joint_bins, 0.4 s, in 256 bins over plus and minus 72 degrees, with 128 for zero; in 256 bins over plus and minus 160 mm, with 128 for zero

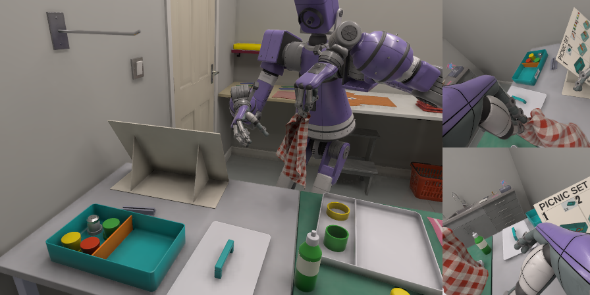R joints 35 12 -22 121 37 -70 57, 457 48 1028, -4 83 -56, 100 2 -5, 83, tips 15 0 124, 24 97 126, 6 99 125, -10 40 66. L joints 97 63 -55 121 71 -87 43, 471 218 1158, 0 0 -100, -99 17 0, 0, tips 13 -39 125, 25 -47 125, 6 -52 126, -11 -43 55. Torso joints 483. Base. Camera 1186 630 1388, -64 -66 -40, -73 69 2

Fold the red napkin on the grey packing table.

158 128 117 93 166 128 117 119 128 142 128 128 116 128 128 116 128 128 128 128 128 133 133 124 147 136 98 0 128 128 128 128 128 128 128 128 128 128 128 128 127 128 128 128
